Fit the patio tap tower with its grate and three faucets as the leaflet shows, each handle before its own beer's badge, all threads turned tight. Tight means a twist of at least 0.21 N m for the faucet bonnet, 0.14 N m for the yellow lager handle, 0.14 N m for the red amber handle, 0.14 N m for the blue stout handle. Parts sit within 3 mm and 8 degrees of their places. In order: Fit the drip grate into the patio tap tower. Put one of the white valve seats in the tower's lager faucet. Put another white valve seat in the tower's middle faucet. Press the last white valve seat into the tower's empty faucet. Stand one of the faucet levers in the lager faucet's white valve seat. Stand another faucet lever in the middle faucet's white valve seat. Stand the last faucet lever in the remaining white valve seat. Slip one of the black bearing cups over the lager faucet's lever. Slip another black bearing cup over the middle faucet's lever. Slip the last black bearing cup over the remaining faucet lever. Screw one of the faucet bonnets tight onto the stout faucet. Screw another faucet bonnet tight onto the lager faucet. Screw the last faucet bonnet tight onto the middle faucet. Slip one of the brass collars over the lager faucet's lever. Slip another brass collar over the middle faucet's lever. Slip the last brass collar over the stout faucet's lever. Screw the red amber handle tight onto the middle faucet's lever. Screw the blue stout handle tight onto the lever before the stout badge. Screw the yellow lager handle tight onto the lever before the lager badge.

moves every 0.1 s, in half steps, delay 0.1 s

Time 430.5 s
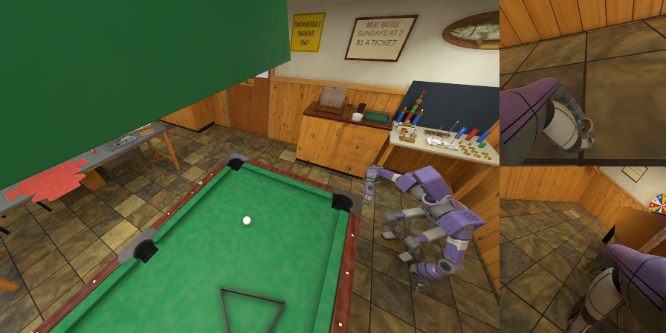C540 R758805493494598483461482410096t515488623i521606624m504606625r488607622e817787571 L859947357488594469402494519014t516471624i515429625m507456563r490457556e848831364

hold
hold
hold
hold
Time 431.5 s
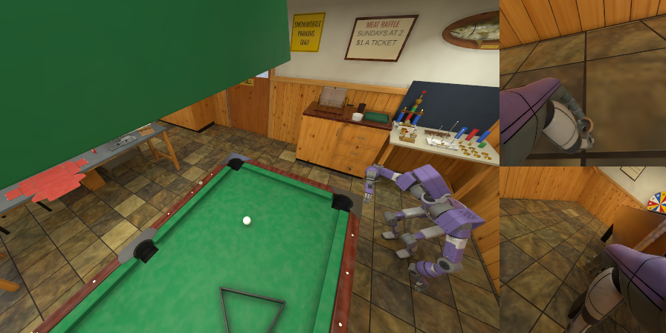C540 R759804495494598483460482410096t515488623i521606624m504606625r488607622e819786574 L858946358488594469402494520014t516471624i515429625m507456563r490457556e847830365

R500468500e500474500 L500470500e509472495
R502462500e500468498 L500462500e509464495
R502454500e500462498 L500454498e511456493
R500446500e498458498 L498448500e511452491
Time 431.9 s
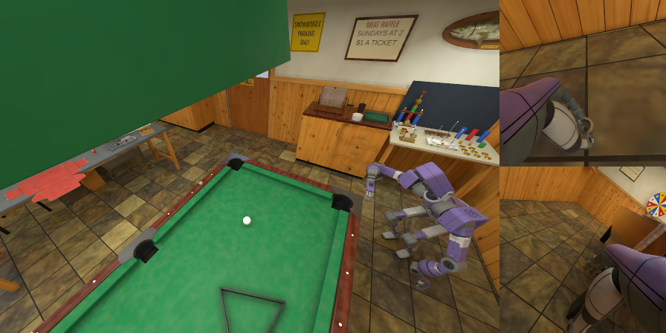C540 R759796495493598483460482410096t515488623i521606624m504606625r488607622e819781574 L858939358488594469402494520014t516471624i515429625m507456563r490457556e849824364

R500444500e498458496 L498446500e511450489
R500446500e498460496 L498448500e509450493
R502452500500500502500e502462496 L498452500500500502500e508454501
R500454498e503460494 L498454500e507454505
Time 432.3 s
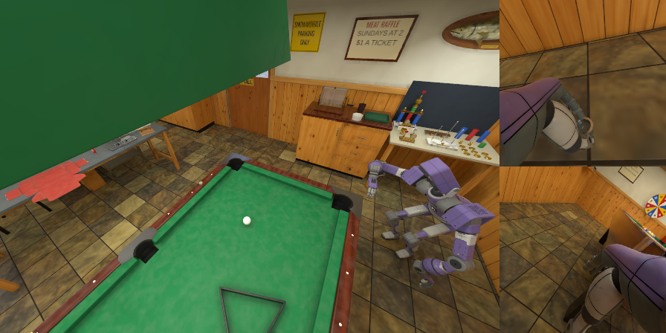C540 R759785495493598483460482410096t515488623i521606624m504606625r488607622e818772573 L858928358488594469402494520014t516471624i515429625m507456563r490457556e851814362

R500454500e503458494 L500454500e509454509
R500452500e503456494 L500454500e507454509
R500456500e503458494 L500456502e507456509
R500456500e503458494 L498458500e507456511
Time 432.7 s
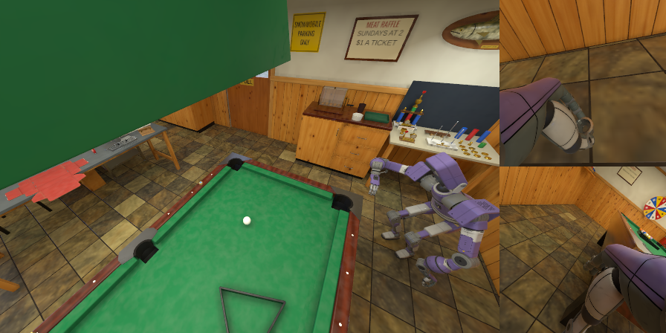C540 R759776495493598483461482410096t515488623i521606624m504606625r488607622e819764572 L857919358487594469402493520014t516471624i515429625m507456563r490457556e853804364

R500454500e503458494 L498456500e507456511
R500458500e505460495 L498458500e507456511
R500454500e503458494 L500454500e507454507
R500456500e503458494 L500456500e507456509
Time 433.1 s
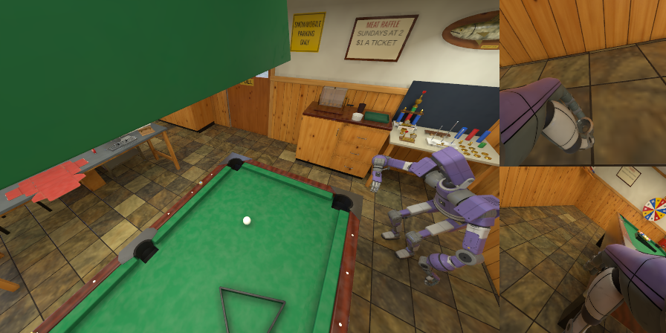C540 R759767495493598483461482410096t515488623i521606624m504606625r488607622e819755571 L857910358487594469402493520014t516471624i515429625m507456563r490457556e854795366

R500458500e503458494 L500458500e507456509
R500460500e505460495 L500458500e505458511
R500456500e503458494 L500454500e505456507
R500454500e503458494 L500454500e505454507
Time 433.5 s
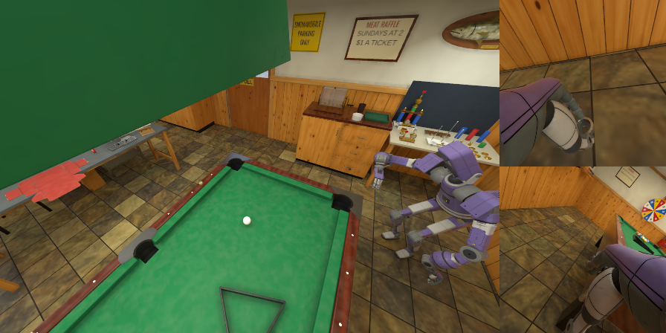C540 R759758495493598483460482410096t515488623i521606624m504606625r488607622e820747570 L857901358487594469402493520014t516471624i515429625m507456563r490457556e856786367

R500456500e503458494 L500458500e507458509
R498460500e502460496 L500460500e505460509
R498460500e502460496 L500460500e505460507
R500458500e502460496 L500458500e505458507
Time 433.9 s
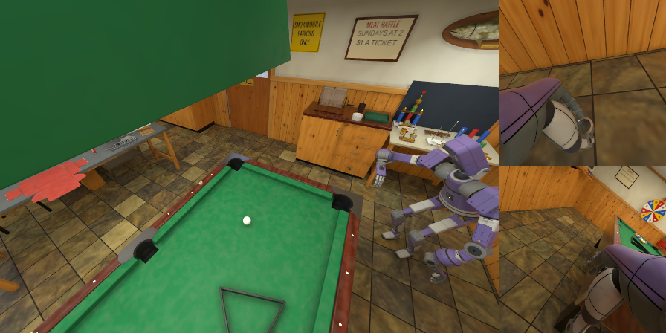C540 R759749495493598483461482410096t515488623i521606624m504606625r488607622e821738569 L857892358487594469402493520014t516471624i515429625m507456563r490457556e857778369

R500456500e503460494 L500454500e505456505
R500456500e501458494 L500454500e506456503
R500458500e500458496 L500456500e506458503
R500456500e500458496 L500456500e506458503
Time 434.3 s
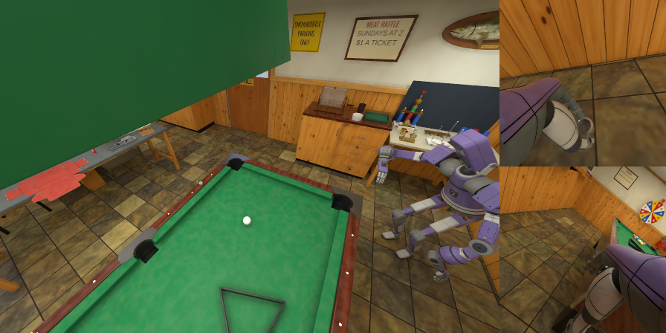C540 R759740495493598483460482410096t515488623i521606624m504606625r488607622e821730568 L857883358487594469402493520014t516471624i515429625m507456563r490457556e858769370

R500454500e500458496 L500454500e506456501
R500454500e500458496 L502454500e506458501
R498456500e500458496 L500456500e504458502
R498456500e500458496 L500456500e504458500
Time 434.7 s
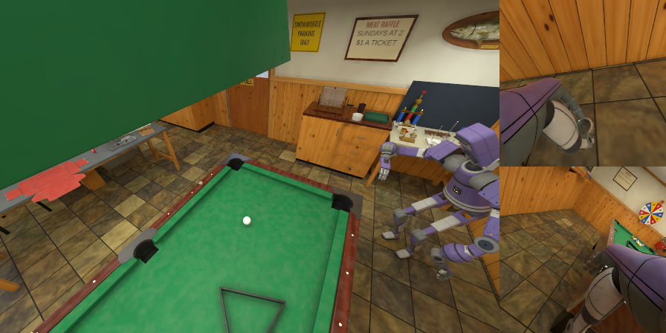C540 R759731495493598483461482410096t515488623i521606624m504606625r488607622e821721567 L857874358487594469402493520014t516471624i515429625m507456563r490457556e859760370

R500456500e500460496 L500456500e504458500
R500454500e500460496 L502454500e506456497
R500456500e500460496 L500456500e506458499
R500456500e500458496 L500456500e506458501
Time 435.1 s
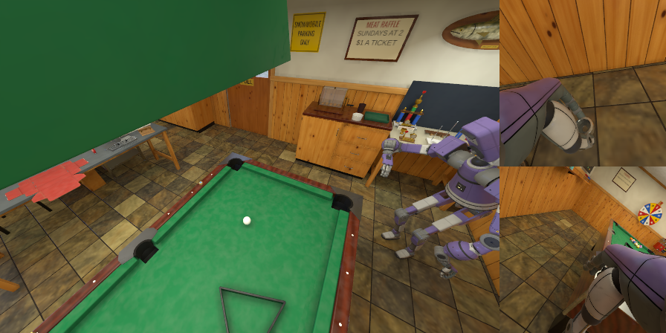C540 R759722495492598483460482410096t515488623i521606624m504606625r488607622e821713566 L857864358487594469402493520014t516471624i515429625m507456563r490457556e860751370

R500456500e500458496 L500456500e506458503
R500456500e500456496 L500454500e506458503
R500458500e502456496 L500458500e503458506
R500464500e504458496 L502462500e502462514
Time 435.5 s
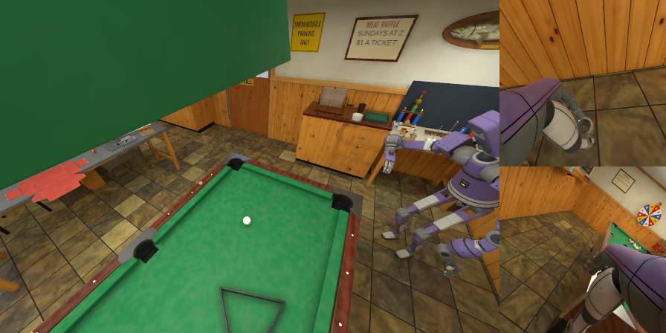C540 R759713495493598483461482410096t515488623i521606624m504606625r488607622e821704566 L857855358487594469402493520014t516471624i515429625m507456563r490457556e861742370

R500474500500500498500e504466496 L504472500500500498500e500470518
R500478500e502474496 L502476500e503476512
R500488500e500486498 L504486500e503486506
Re500496498 Le504494500
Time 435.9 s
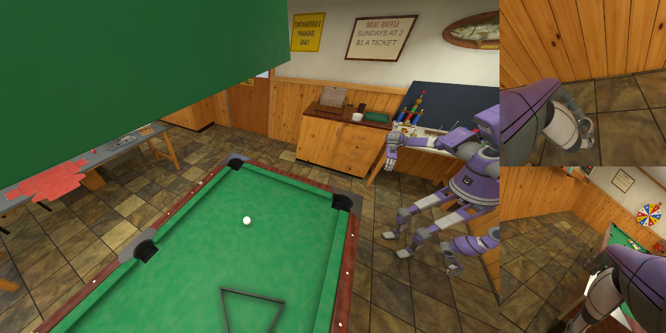C540 R759708495493598483460482410096t515488623i521606624m504606625r488607622e822697565 L858850358488594469402494520014t516471624i515429625m507456563r490457556e862736373

L502498500
hold
L498498500
hold
hold
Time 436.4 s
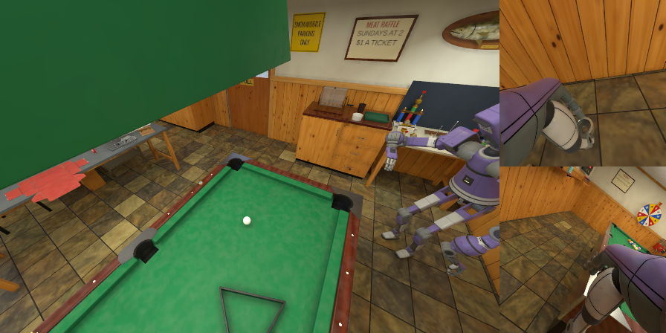C540 R759707495493598483460482410096t515488623i521606624m504606625r488607622e822697565 L858849358488594469402494520014t516471624i515429625m507456563r490457556e862735373

L481496510501494506500
L457494523504486515500
L429486538509476523500
L414478546513470528500
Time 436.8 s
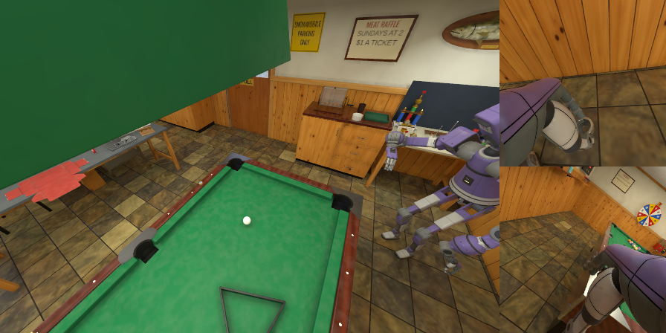C540 R759707495493598483460482410096t515488623i521606624m504606625r488607622e822697565 L853849361483594470402487514014t516471624i515429625m507456563r490457556e862734372

L405468553515466528500
L405460555515462526500
L405450555515460526500
L411444552516460522500t501492498i501509498
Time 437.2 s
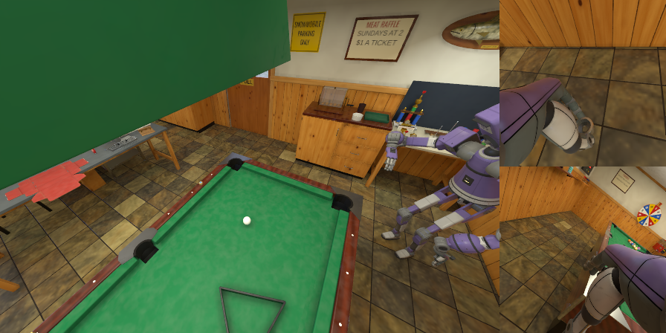C540 R759707495493598483460482410096t515488623i521606624m504606625r488607622e822697565 L833841372472593474406468487014t516471624i515429625m507456563r490457556e860731367

L413436552516458520500t501490497i501511497
L416428549516456518500t501488497i501512497m500499499
L420420545516458516500t502486496i502513497r500500499
L423414541516458514500t502484495i503515496
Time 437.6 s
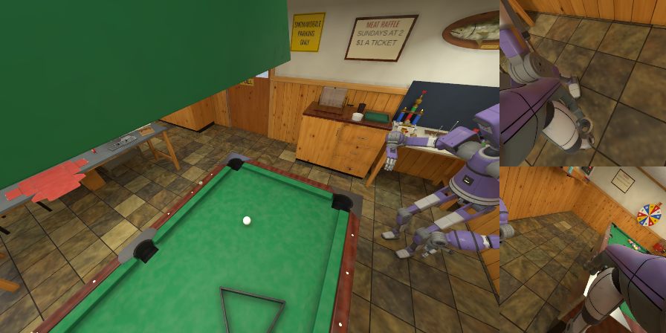C540 R759707495493598483460482410096t515488623i521606624m504606625r488607622e822697565 L816828382468591475420459456014t516471624i514430625m507455563r490457556e859728362

L429412538517460510500
L432406534517458510500
L438404531517462508500t501485496
L440402529517462506500
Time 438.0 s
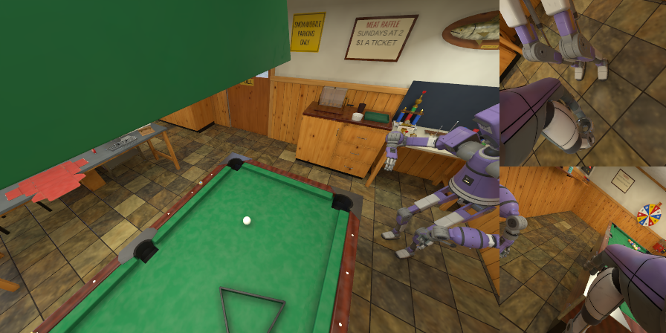C540 R759707495493598483460482410096t515488623i521606624m504606625r488607622e822697565 L801809390468591476440460431013t516471624i516430625m507455563r490457555e858724358

L440398527515464506500
L445398524515464506500
L447392520515466506500t501486496
L452390519515466506500i501514497
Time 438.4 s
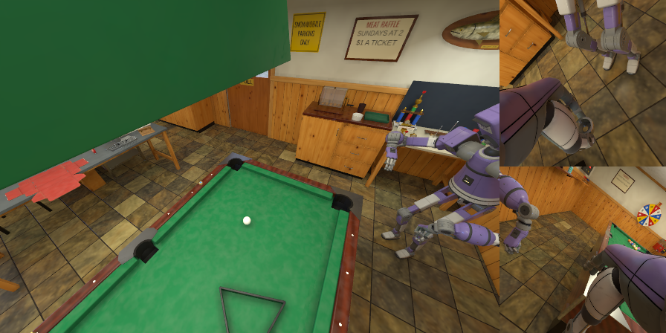C540 R759707495493598483460482410096t515488623i521606624m504606625r488607622e822697565 L790788396470593478462467414014t516471624i516430625m507455563r490457555e855721355

L456390517513468506500t501485495i501515496
L458388515514470504500
L460386513515470506500t501487497i502514497
L464386512515472506500t501485496i502515496
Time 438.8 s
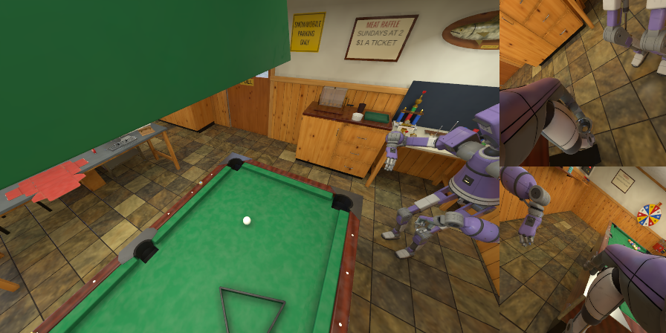C540 R759707495493598483460482410096t515488623i521606624m504606625r488607622e822697565 L781765399471594481483475405014t516471624i515430625m507455563r490457555e852717352

L469386510515474506500
L471382511515474508500t501488497i502512497
L475382509515474508500t501490497i502510498
L479380506513474508500t500494499i501506499
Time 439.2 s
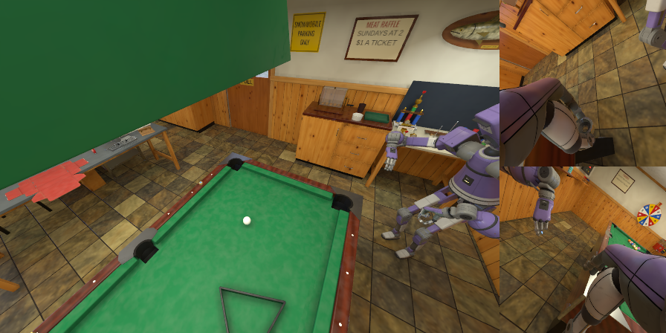C540 R759707495493598483460482410096t515488623i521606624m504606625r488607622e822697565 L775742402470594485503485401014t516471624i515430625m507455563r490457555e848713350

L483382504513476508500t500493498i501507498
L487386505515478510500t500494499i500506499
L492398503513482510500m500500501r500500501
L496420502509486509500
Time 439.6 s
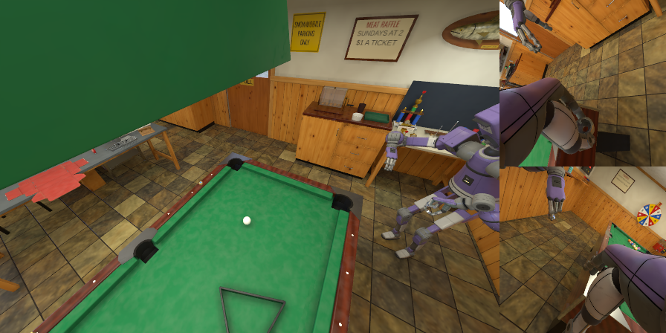C540 R759707495493598483460482410096t515488623i521606624m504606625r488607622e822697565 L772720402467594489518494402015t516472624i515430625m507455563r490457555e843708349

L496450502505492505500
hold
hold
Lm500501500
